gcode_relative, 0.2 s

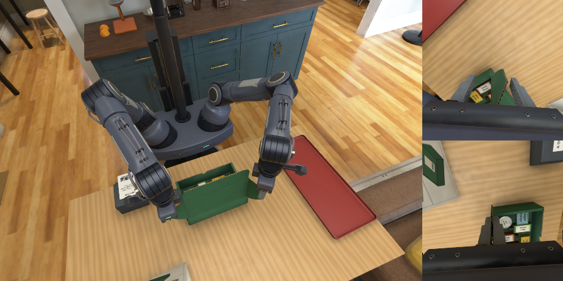R 536 -166 198, -4 0 -100, -100 2 4, 2. L 565 151 197, -3 0 -100, 79 -62 -3, 65. Base. Camera 848 -93 901, -60 16 -78, 34 94 -6

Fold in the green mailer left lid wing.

T1 G91 G1 X0.0 Y0.0 Z0.0 A0.0 B0.0 C0.0 S0.0
T2 G91 G1 X-7.6 Y2.9 Z-1.5 A0.2 B-0.3 C10.2 S25.2
